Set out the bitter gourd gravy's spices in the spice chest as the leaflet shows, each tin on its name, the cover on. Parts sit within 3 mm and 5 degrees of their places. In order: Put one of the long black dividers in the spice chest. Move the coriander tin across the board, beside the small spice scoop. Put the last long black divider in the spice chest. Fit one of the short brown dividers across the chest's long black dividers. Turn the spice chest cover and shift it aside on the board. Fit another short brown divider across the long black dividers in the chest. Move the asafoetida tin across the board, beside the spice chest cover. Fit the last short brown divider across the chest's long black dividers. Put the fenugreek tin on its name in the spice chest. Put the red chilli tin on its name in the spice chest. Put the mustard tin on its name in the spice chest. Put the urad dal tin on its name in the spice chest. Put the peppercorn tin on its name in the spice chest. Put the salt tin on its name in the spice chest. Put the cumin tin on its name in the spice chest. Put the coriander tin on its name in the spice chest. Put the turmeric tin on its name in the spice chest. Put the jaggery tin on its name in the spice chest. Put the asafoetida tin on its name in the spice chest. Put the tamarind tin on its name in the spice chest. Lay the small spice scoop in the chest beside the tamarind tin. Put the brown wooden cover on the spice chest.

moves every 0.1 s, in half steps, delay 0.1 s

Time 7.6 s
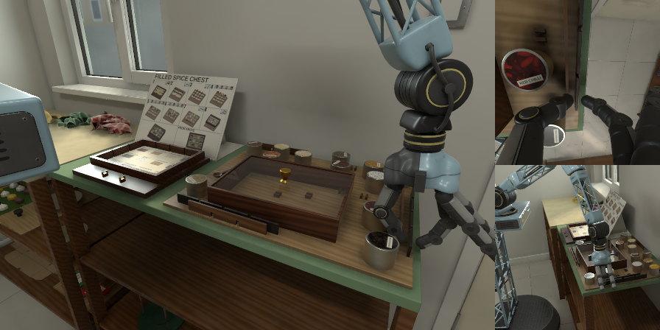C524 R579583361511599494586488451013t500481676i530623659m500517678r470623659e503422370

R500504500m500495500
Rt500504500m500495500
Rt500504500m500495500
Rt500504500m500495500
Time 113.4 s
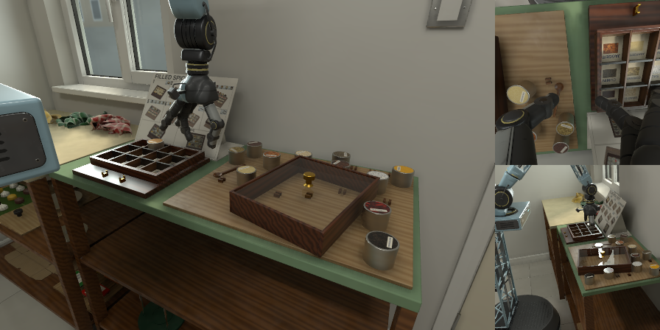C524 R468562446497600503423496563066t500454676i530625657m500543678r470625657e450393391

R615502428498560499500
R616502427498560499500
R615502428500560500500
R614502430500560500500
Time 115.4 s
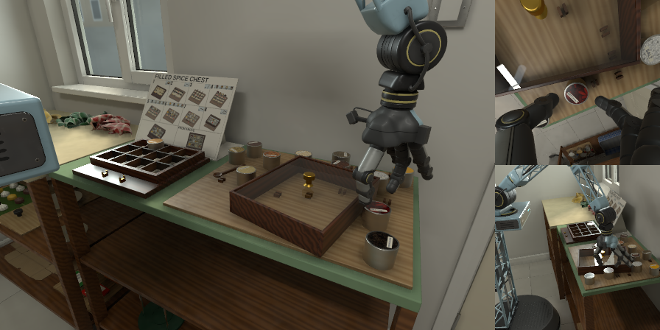C524 R571570383503600502584497554066t500454676i530625657m500543678r470625657e494413373

R500502500
hold
hold
hold
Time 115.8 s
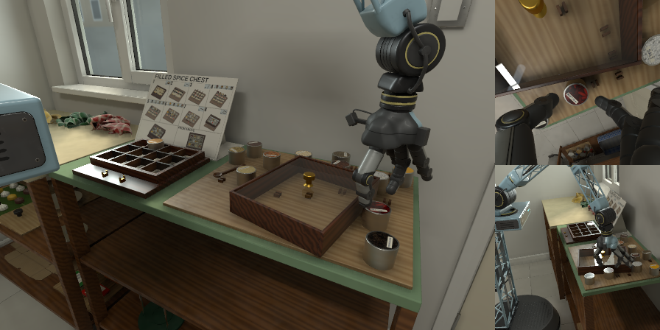C524 R571570383503600502584496554066t500454676i530625657m500543678r470625657e494413373

R498500499
hold
hold
R497500501
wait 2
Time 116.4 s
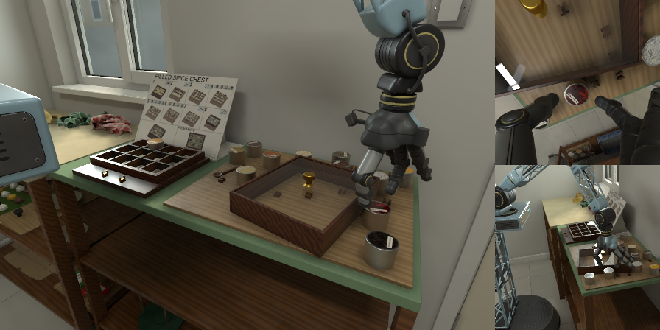C524 R570570383503600502584496554066t500454676i530625657m500543678r470625657e494413373

hold
R502506497
R502516497
R502530497
R502538497
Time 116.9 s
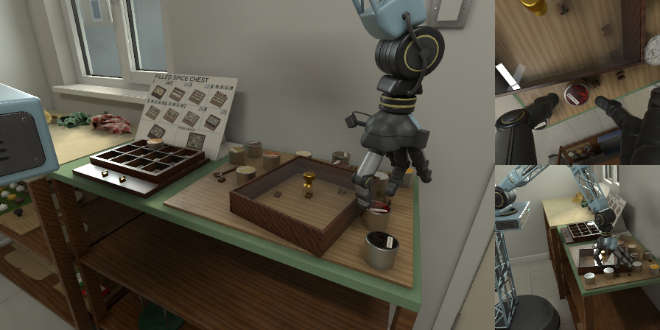C524 R571572383503600502584496554066t500454676i530625657m500543678r470625657e496415373

R502532497
R500518500t500502500m500498500
R499508502t500505500m500495500
Rt500505500m500495500
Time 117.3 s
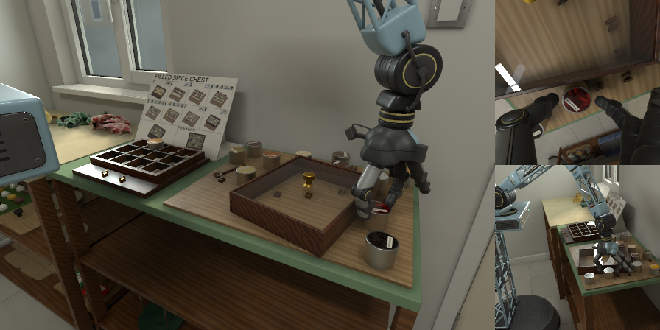C524 R571578382503600502584496554064t500455676i530625657m500542678r470625657e498418373

R500504500t500505500m500495500
Rt500505500m500495500
R500502500t500505500m500494500
Rt500506500m500494500
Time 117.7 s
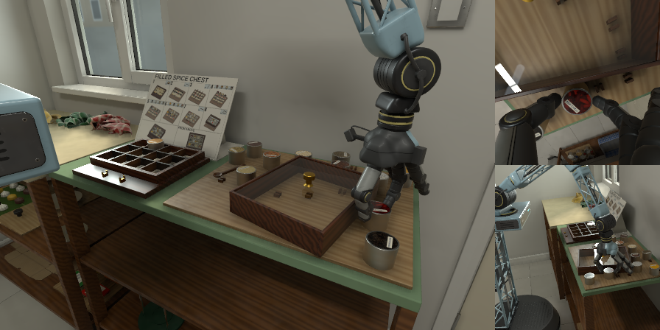C524 R571579382503600502584496554052t500460676i530625657m500536678r470625657e499419373

Rt500506499m500490498
Rt500518495i500496503m500472491r500496503
R500498500t500530490i500493506m500456481r500493506
R500488500t500533488i500493506m500452478r500492506
R500472500t500534488i500492506m500451478r500492506
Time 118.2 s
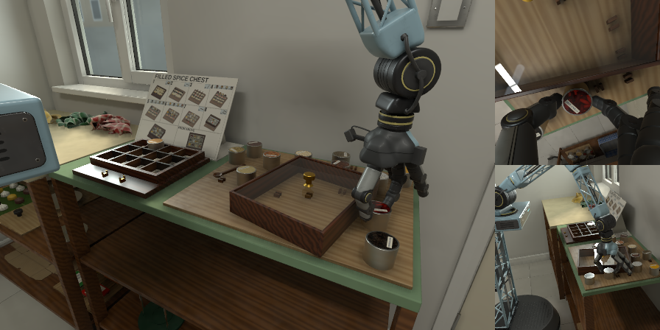C524 R571578382503600502584496554048t500463676i530619662m500534678r470618662e498418373

R500444500i500492506r500492506
R497418501t500533488i500492506m500451477r500492505
R488396506i500492505r500492505
R473392518499502502500i500492505r500492505
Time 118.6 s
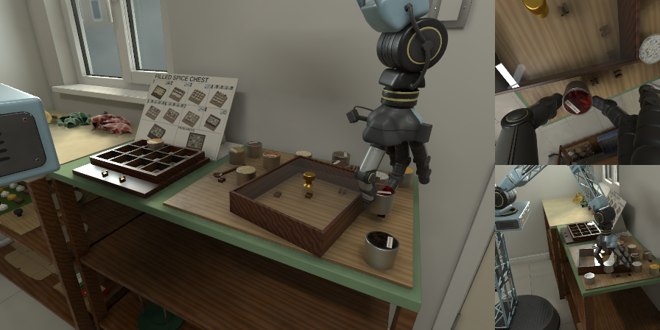C524 R570562383504600502584496554048t500463675i530609669m500534678r470608669e491408371

R442422542499504502500r500492505e428442521
R412462561499504502500i500494503r500492505e426456537
R394492573499504502500
R392500572498506499500i500495502r500496502
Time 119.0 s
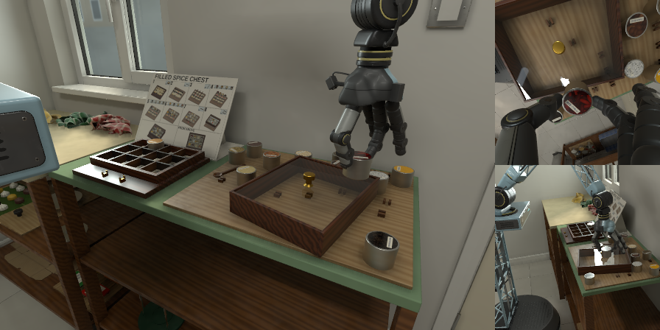C524 R554552394503600502586496552048t500463675i530601673m500534678r470600675e476397377

R391502573500506500500i500495502r500499500
R390502575499504502500i500495502r500499500
R393502574499504502500i500496502r500498500
R392504572499504502500
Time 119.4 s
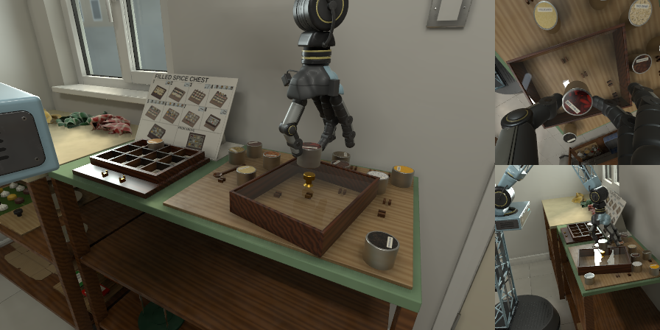C524 R531552410504600502588496548048t500463675i530596676m500534678r470597675e461393384

R392504572500506500500r500497501
R392502572e425494538
R392502572499504502500
R394502573499506502500
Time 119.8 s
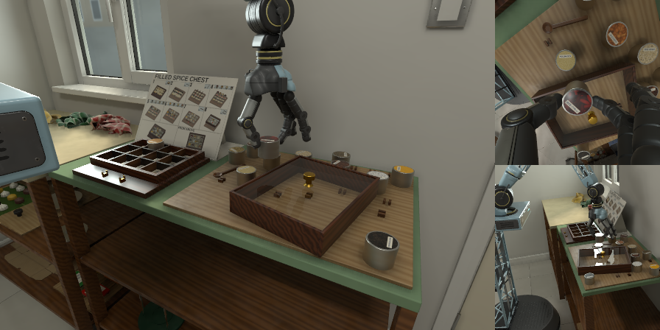C524 R508553425504600501589496545048t500463675i530595676m500534678r470594676e445391392

R394504573500506500500
R392504572500504500500
R392504572502504501500
R394504573502506501500
